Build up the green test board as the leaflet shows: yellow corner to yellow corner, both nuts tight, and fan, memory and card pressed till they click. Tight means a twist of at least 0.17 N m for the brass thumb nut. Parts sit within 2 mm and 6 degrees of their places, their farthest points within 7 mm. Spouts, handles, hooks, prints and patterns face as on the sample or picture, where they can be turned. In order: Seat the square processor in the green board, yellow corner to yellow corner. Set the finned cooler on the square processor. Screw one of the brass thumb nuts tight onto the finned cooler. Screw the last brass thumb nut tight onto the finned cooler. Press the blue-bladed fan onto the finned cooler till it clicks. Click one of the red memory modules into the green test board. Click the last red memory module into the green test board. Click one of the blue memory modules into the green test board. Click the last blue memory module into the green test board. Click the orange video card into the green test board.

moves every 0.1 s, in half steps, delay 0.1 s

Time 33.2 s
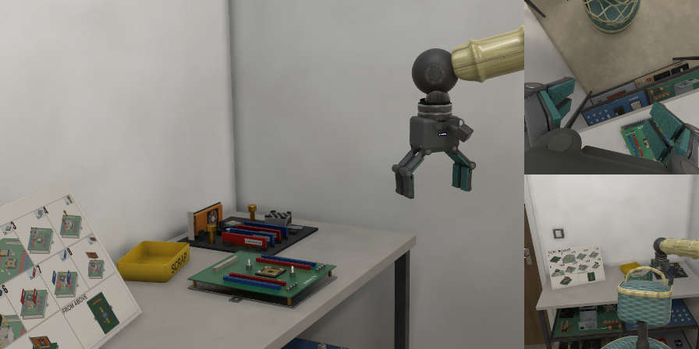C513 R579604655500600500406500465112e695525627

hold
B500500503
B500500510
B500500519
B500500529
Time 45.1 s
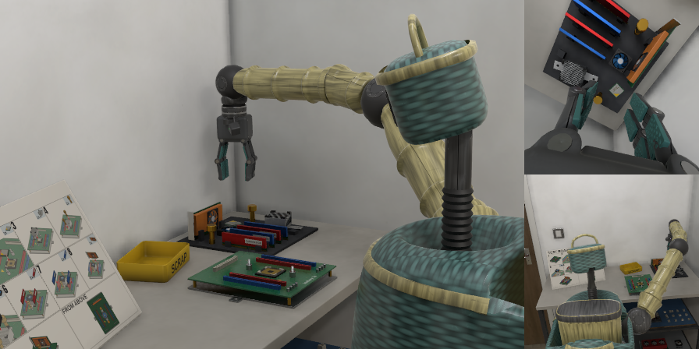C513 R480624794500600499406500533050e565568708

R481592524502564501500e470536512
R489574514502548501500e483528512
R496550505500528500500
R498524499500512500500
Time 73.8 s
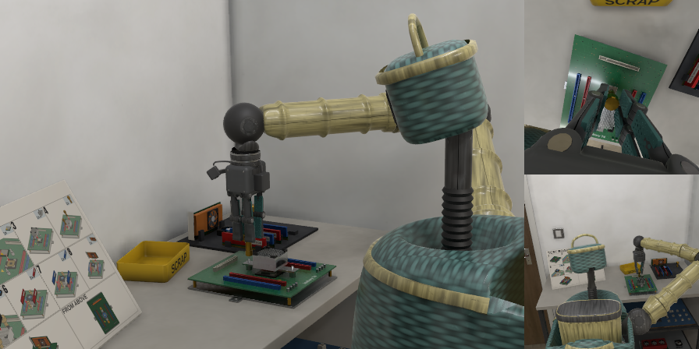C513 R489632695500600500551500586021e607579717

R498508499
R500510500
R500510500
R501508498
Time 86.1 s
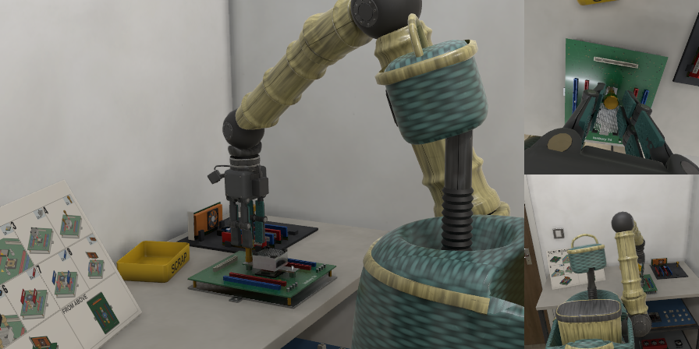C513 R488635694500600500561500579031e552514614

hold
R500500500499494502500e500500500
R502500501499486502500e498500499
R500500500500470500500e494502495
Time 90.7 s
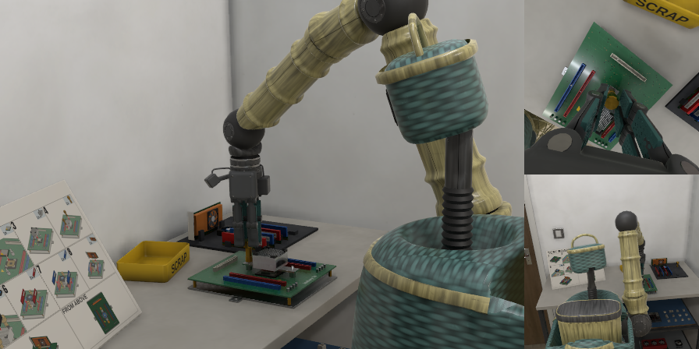C513 R488635694499600499518501598022e555513618

R500498504501550498500
R500498504503566499500
R500498504503564499500
R500498504503540499500
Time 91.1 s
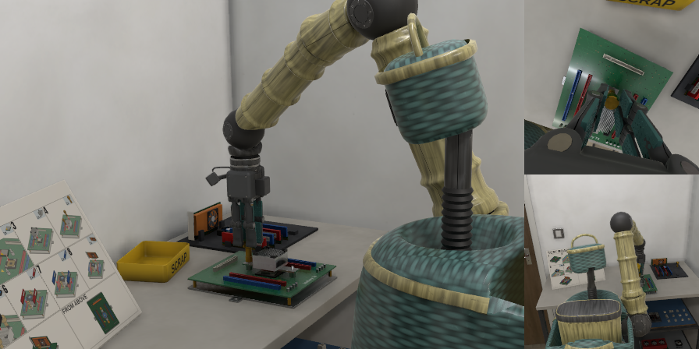C513 R488635694500600499545501589022e548515611

hold
R500498504502504501500
hold
R500500500500500500500
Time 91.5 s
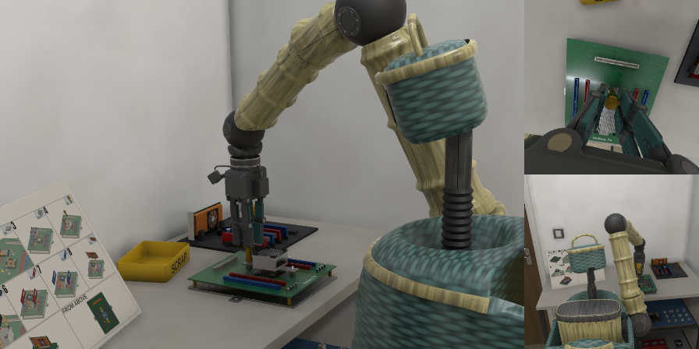C513 R488635694499600499560501580022e544516608

hold
hold
hold
R500500500500500500509
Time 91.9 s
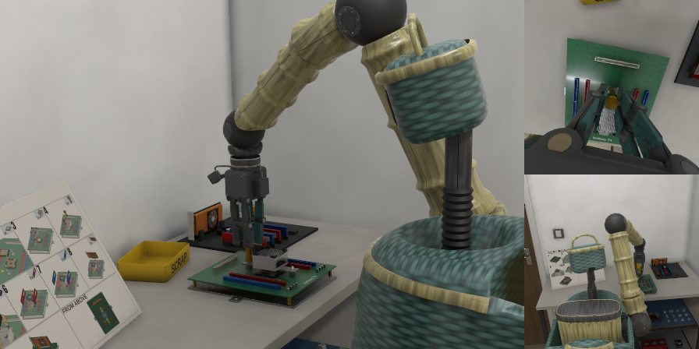C513 R488635694499600499560501580022e544516608

hold
R500500500
hold
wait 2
Re505498503
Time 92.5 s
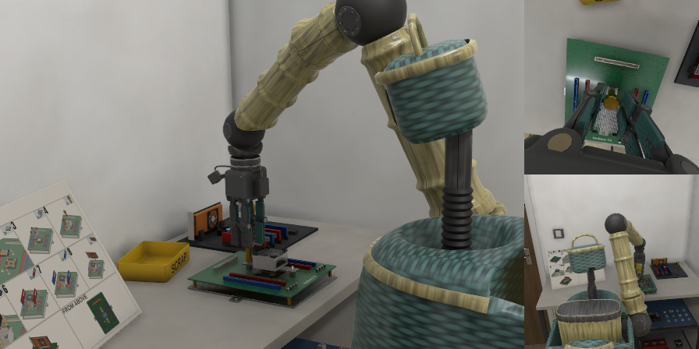C513 R488635694499600499560501580031e544516608

R500500500503502499500e523492518
Re540486533
Re546486543
Re547488545
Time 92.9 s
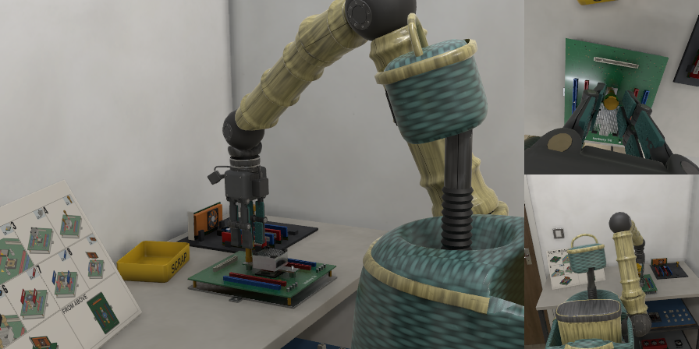C513 R488635694500600500560500580031e549515612

Re547492545
Re546494547
Re534496535
hold
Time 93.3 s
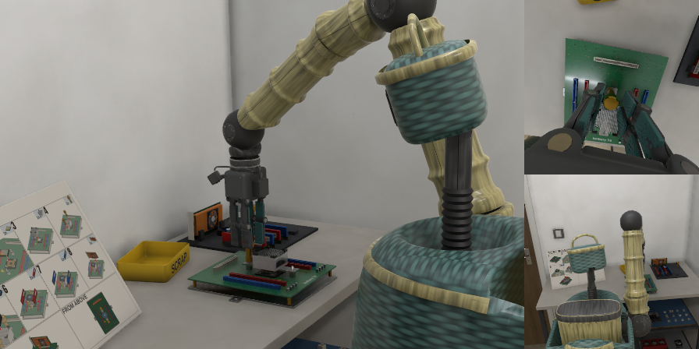C513 R488635695500600500561500580031e559513622

hold
R498498499499494502500e498500499
R499498502499484502500e501500503
R501498503500454500500
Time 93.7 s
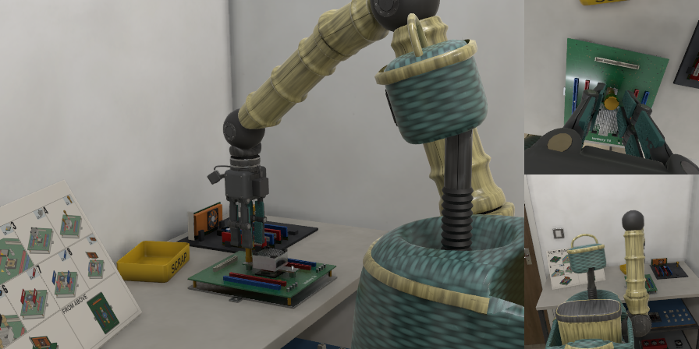C513 R488635695499600500558501582031e560512623

R500498500500422500500e552500559
R500500500500402500500
R500500500500392500500e573510591
R498500499500386500500
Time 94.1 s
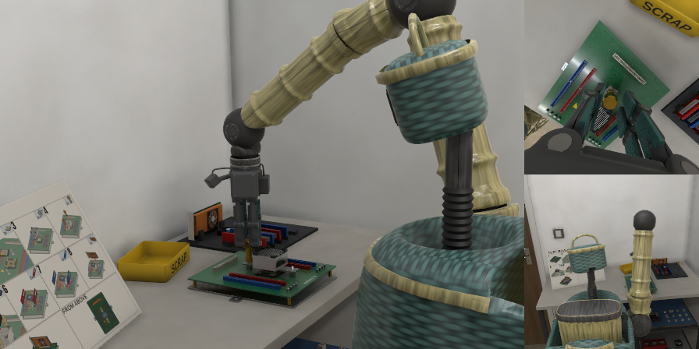C513 R488635695500600500500500600031e569512634

R500500500499386502500e572526598
R501500498497386501500
R501498498498386499500e564540596
R498500499500386500500
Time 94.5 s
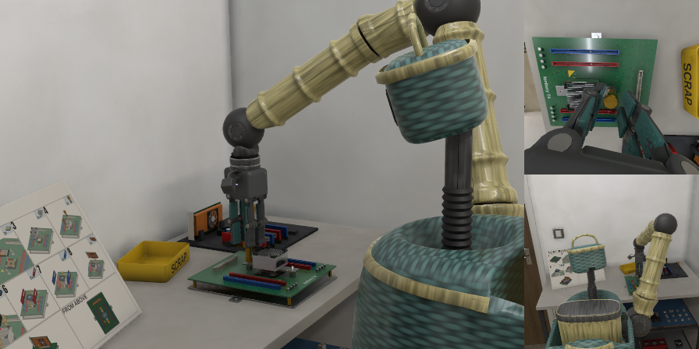C513 R488635695500600500423500564031e585518655

R498500499499386502500e553552593
R498500499500386500500e549558591
R500500500500388500500
R500500500500388500500e534560577
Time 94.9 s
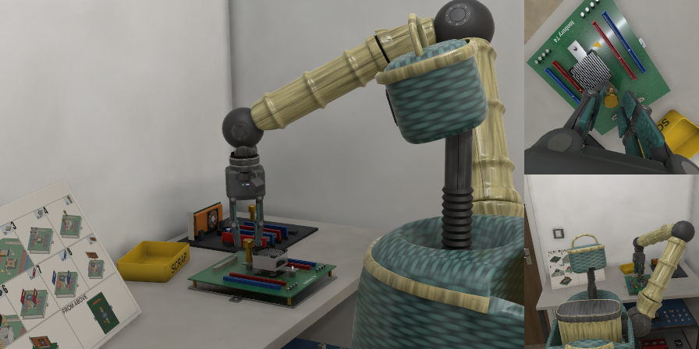C513 R488635695500600500402500482031e597529675

R499500497500386500500
R501500498498386499500e525562568
R498500499498386499500
R498500499500388500500e518560555
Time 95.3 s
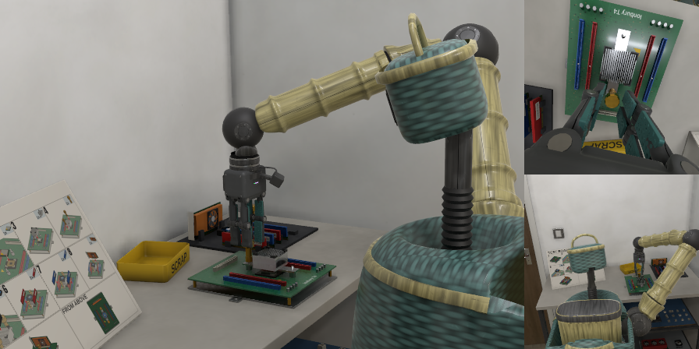C513 R488634695500600500450500413031e603542691

R501500498500390500500
R501500498500392500500e512554544
R498500499500392500500
R498500499500392500500
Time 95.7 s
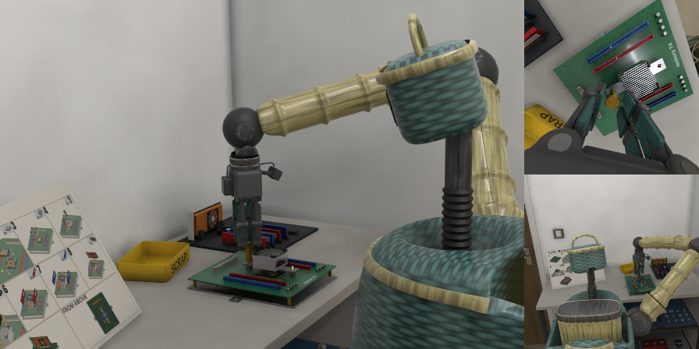C513 R488634695500600501531501405031e606554701

R499500497500392500500e506546534
R501500498498392499500
R500502500498394499500
R498500499500396500500e502536523
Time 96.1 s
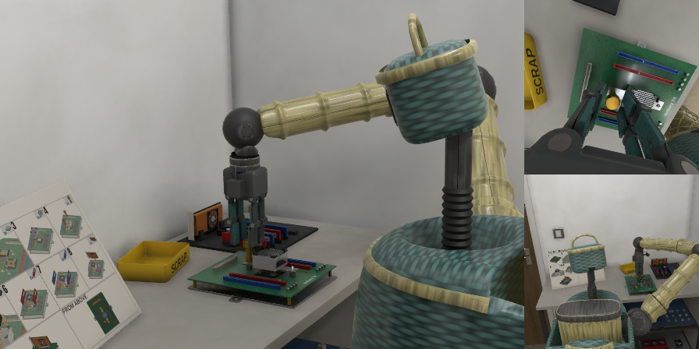C513 R489635695500600500591500458031e607564709

R499498497500396500500
R500500500500396500500
R500500500500396500500e499534520
R499500497500396500500
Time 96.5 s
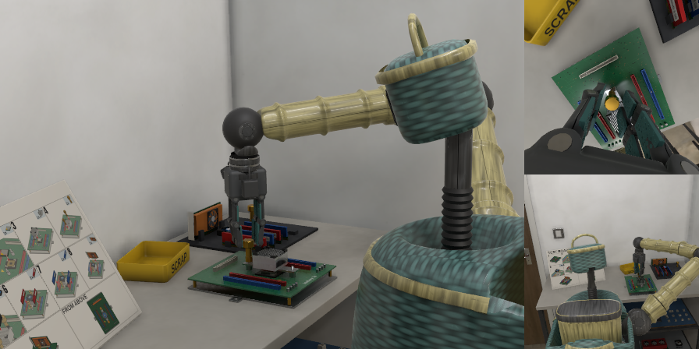C513 R488635695500600500593500536031e607571713

R498500499500396500500
R498498499500396500500e499528515
R501500498500402500500
R500500500498410499489
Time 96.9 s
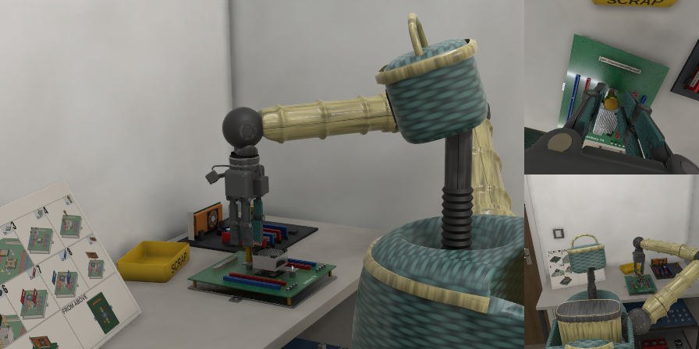C513 R488634695499600500540500591031e607578717

R498500499498438499500
hold
R499498502502526501500e503500499
R499498502502568501500
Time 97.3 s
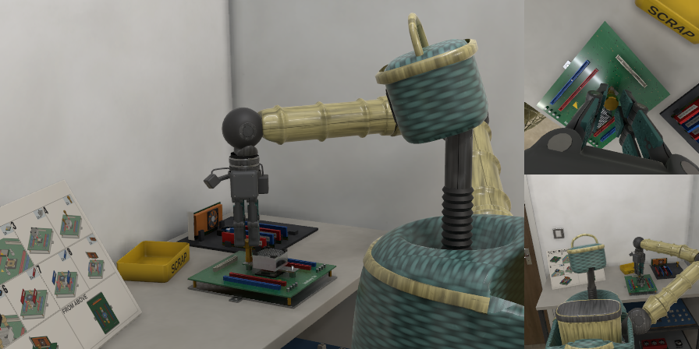C513 R488635694500600499508501600023e606580718

R499498502500592500500
R500498500500604500500
R500498500500608500500e502474487
R498498499500608500500
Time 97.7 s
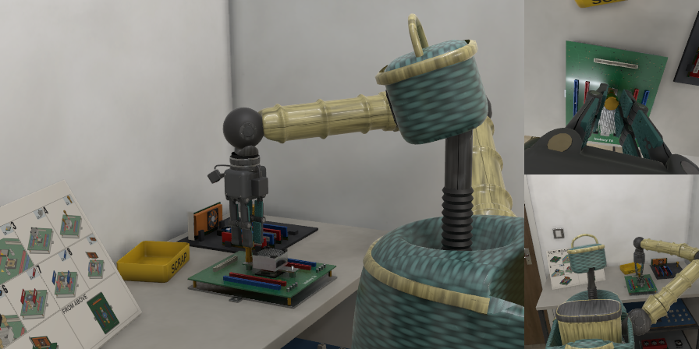C513 R489635695499600499570501571023e607576716

R498498499500606500500e499470484
R498498499501606498500
R496498498501606498500e499466479
R496498498502606501500
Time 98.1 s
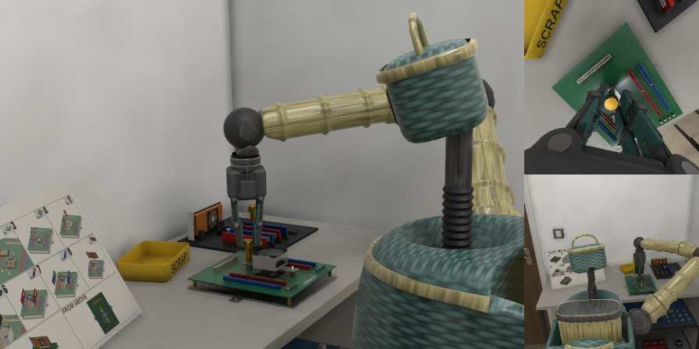C513 R489635695500600499600500499023e608570713

R496498498502608501500e498464477
R496500498500608500500
R494500499500608500500
R495498502502610501500e493454468
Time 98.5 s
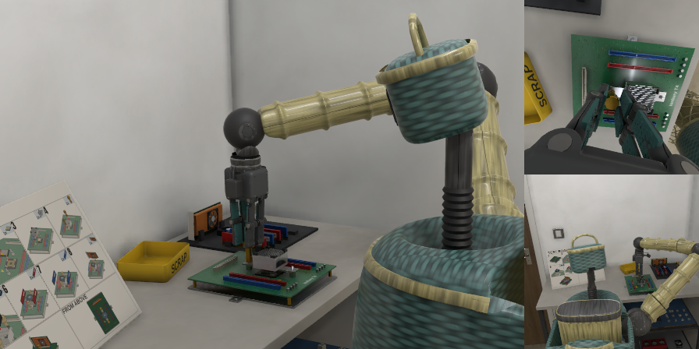C513 R489635694500600500568500427022e608562708

R496498503502610501500
R496500503500610500500e490452462
R496500503500612500500
R496498503502612501500e486444451
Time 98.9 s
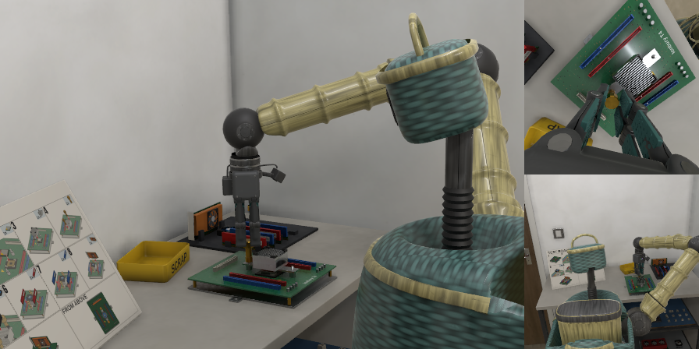C513 R489635694500600499491499400022e606552700

R497498501503612499500
R497498501503612499500e478440440
R497500501503612499500
R497500501502612501500e472440430
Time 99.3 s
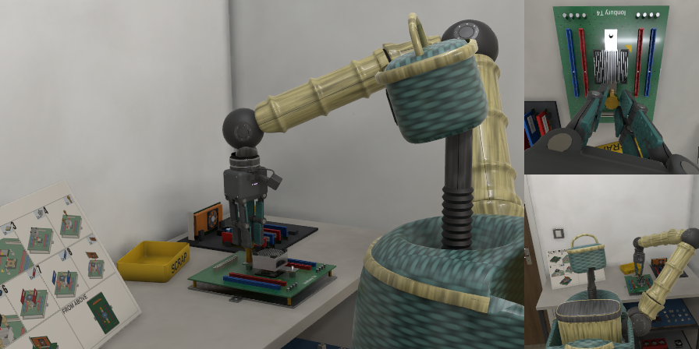C513 R489635694500600500419500441022e602540689

R497500501502612501500
R497498501501612498500e459442420
R497498501501612498500
R499498502503612499500e450448411
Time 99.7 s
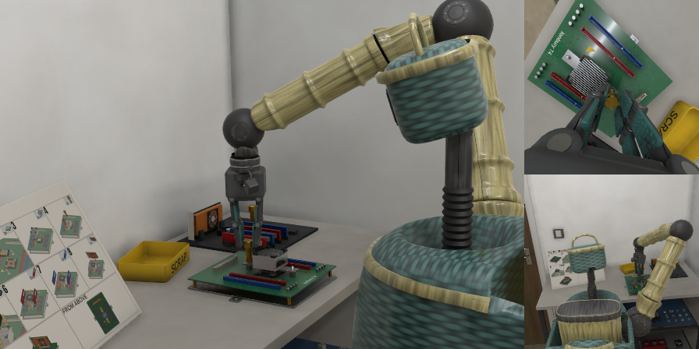C513 R489635694500600499402501521022e595527673

R499498502503612499500
R499498502503612499500e439458406
R499498502503612499500
R498498504503612499500e431472404
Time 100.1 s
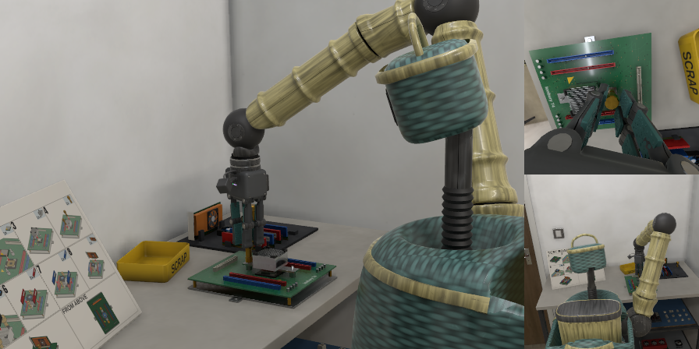C513 R489635694500600499451501587022e584517654

R498498504503608499500
R498498504503598499500e435486415
R498498504503576499500
R498498504502538501500
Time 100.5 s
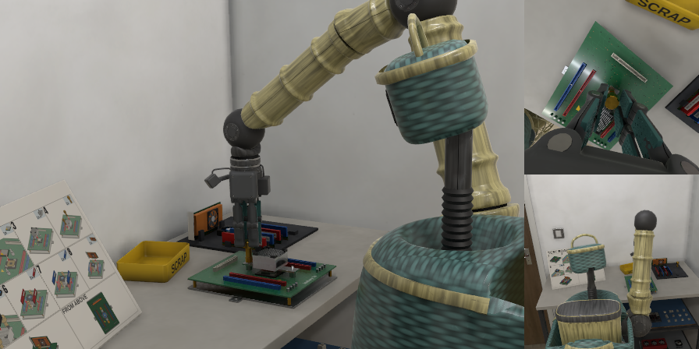C513 R489635694500600499525501597022e570513635

hold
hold
R500500500500500500500
hold
hold
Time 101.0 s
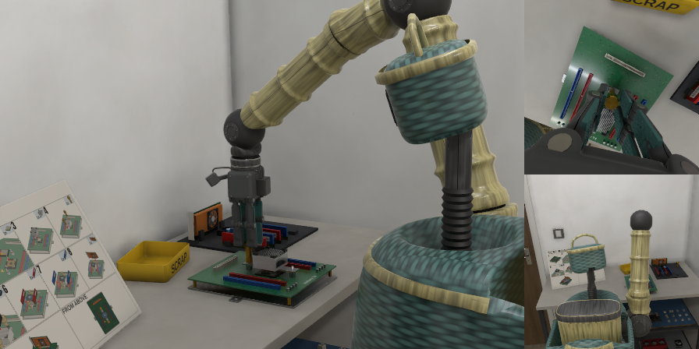C513 R488635694499600499535502594022e567512631

hold
R499500502502494501509e495500496
R498498504503484499500e491500491
R498498504503468499500e488500488
R500500500500454500500e493500492
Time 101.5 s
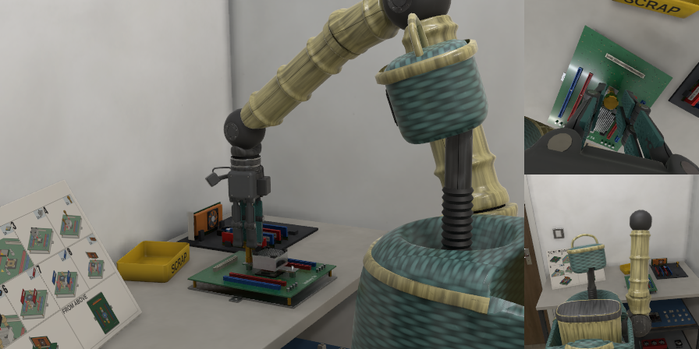C513 R488635695499600499530501596031e566512630

R501500498500448500500
R500500500500450500489
R500500500500464500500
R500500500500488500500
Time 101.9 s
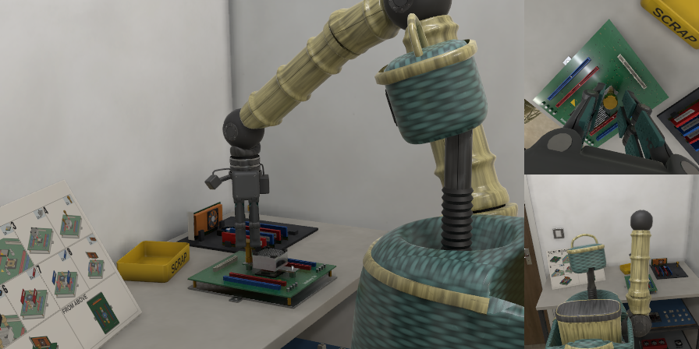C513 R488635695500600500493500600031e568512632

R499498497500528500500
R499498497500562500500
R498500499500576500500e448500441
R499500502503572499500
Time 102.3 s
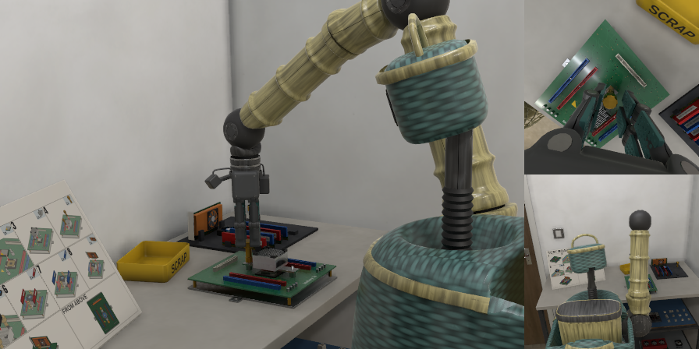C513 R488635695500600499510501599024e564512628

R500500504503546499500
hold
hold
R502500501500500500500
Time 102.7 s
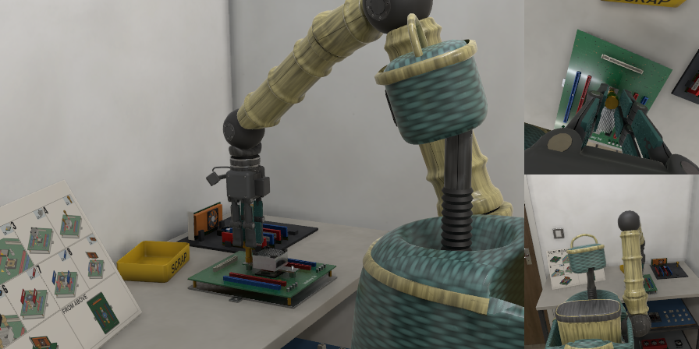C513 R488635694500600499544501590022e557513620

hold
hold
hold
R500500500500500500500
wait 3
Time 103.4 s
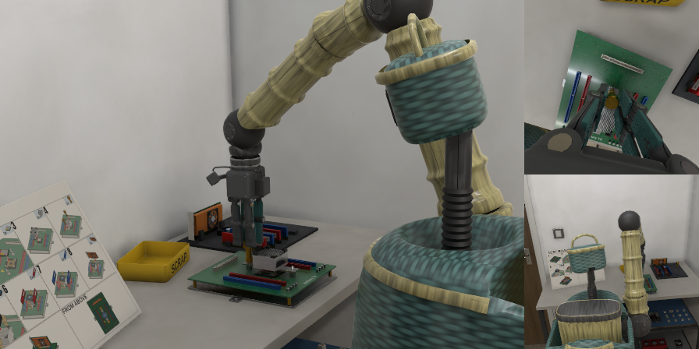C513 R488635694500600499544501590022e557513620

R500500500500498500509
R499500502500494500500e495500496
R501500503502486501500e491502491
R499498502502470501500e499500497
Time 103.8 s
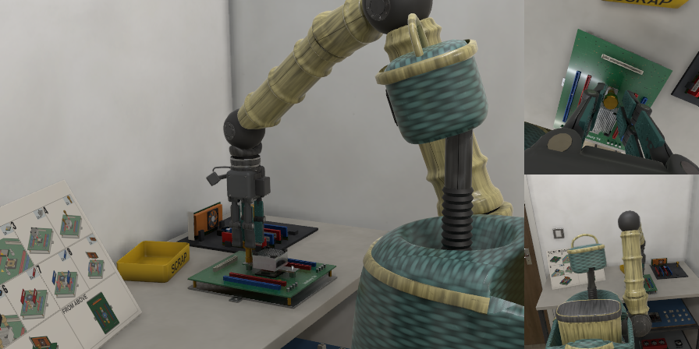C513 R488635695499600499541501591031e556513620

R500498500500454500500
R500500500500448500500
R500500500500450500489
R499500497500464500500
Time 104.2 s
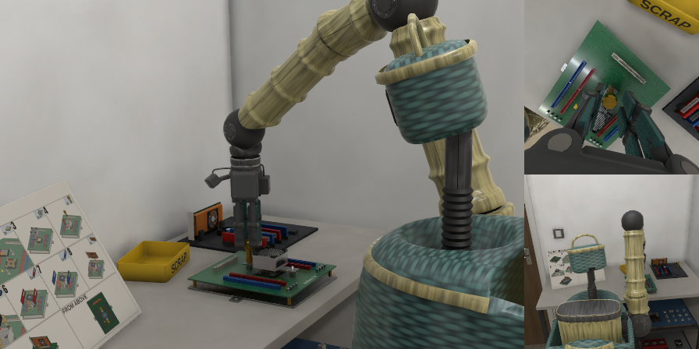C513 R489635695500600500508501600031e559513623

R498500499500488500500
R500500504500532500500e483502480
R500500504502572501500
R500500504503590499500e435508433
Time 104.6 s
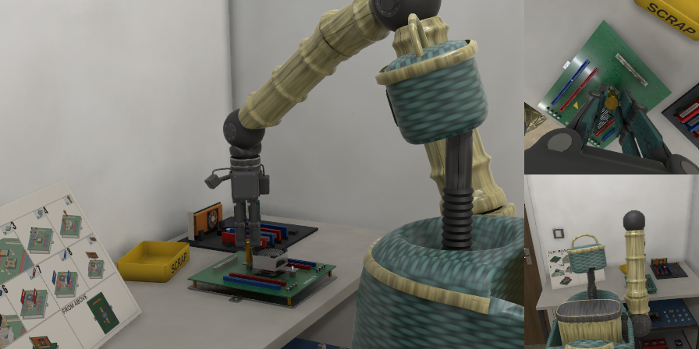C513 R488635694499600499514501599022e561512624

R498500504503588499500
R500500504501556498500
R500500504503522499500
hold
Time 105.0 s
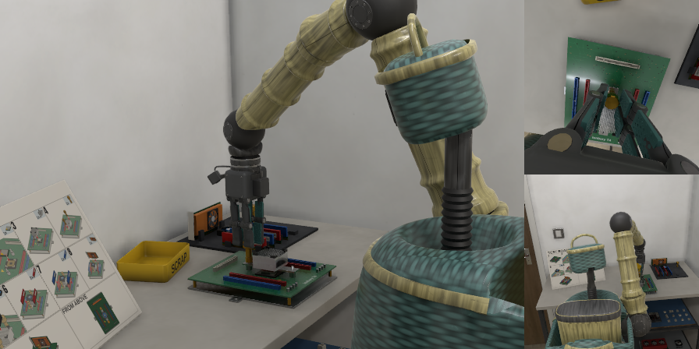C513 R488635694500600499560501580022e549514613

hold
R500500500500500500500
hold
hold
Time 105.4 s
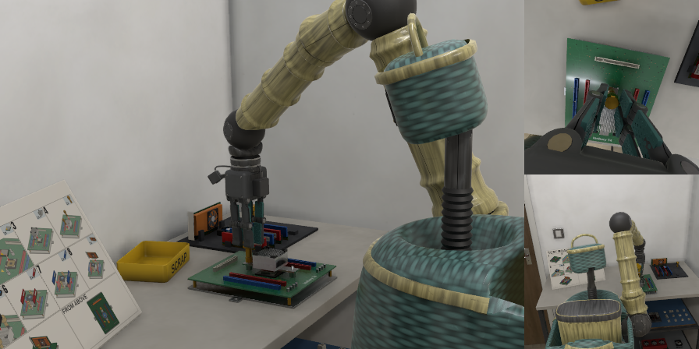C513 R488635694499600499560501580022e549515612

hold
R500500500500500500509
hold
hold
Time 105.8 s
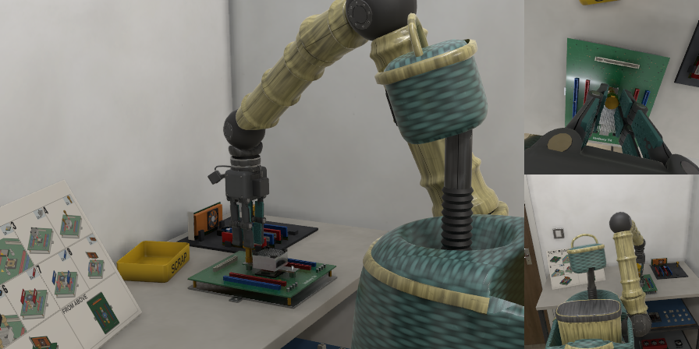C513 R488635694499600499560501580026e549515612

hold
hold
hold
Re505498504
Re519494516
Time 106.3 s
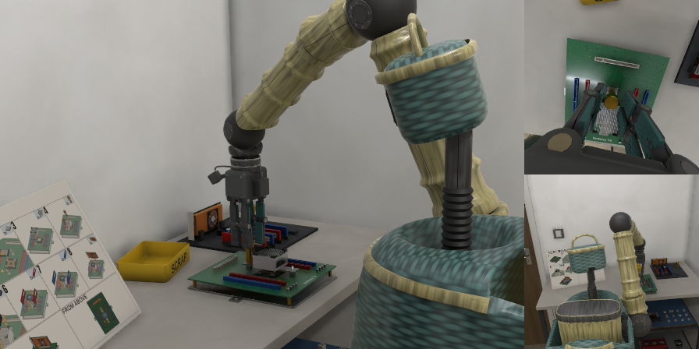C513 R488635694499600499560501580031e549515612

R500500500503502499500e531492528
Re534492530
R500500500500500500500
hold
